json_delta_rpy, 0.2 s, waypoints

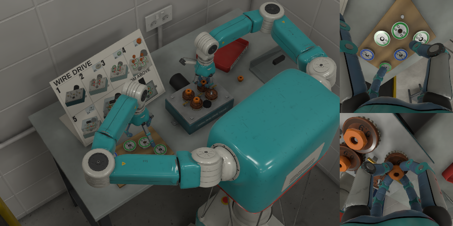R 408 -71 119, 0 0 -100, -9 -100 0, 20, tips 0 -17 123, 17 0 123, 0 16 123, -16 0 122. L 388 276 142, 0 0 -100, -9 -100 0, 60, tips 0 37 124, 93 0 111, 0 -36 123, -92 0 112. Base. Camera -376 769 1453, 46 -38 -80, -66 -75 -1

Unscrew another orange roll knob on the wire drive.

{"right": {"position": {"x": 0.0, "y": 0.0, "z": 2.0}, "rotation": {"roll": 0.0, "pitch": 0.0, "yaw": 29.5}, "grip": 0.04, "thumb": {"thumb_x": 0.0, "thumb_y": 18.8, "thumb_z": -10.9}, "index": {"index_x": -27.8, "index_y": 0.0, "index_z": -17.9}, "middle": {"middle_x": 0.0, "middle_y": -26.9, "middle_z": -17.9}, "ring": {"ring_x": 25.0, "ring_y": 0.0, "ring_z": -15.9}}, "left": {"position": {"x": -0.7, "y": 0.7, "z": 0.4}, "rotation": {"roll": 0.1, "pitch": -0.1, "yaw": 0.4}, "index": {"index_x": 2.9, "index_y": 0.0, "index_z": -2.9}, "middle": {"middle_x": 0.0, "middle_y": -0.4, "middle_z": 0.1}, "ring": {"ring_x": -3.8, "ring_y": 0.0, "ring_z": -3.8}}}
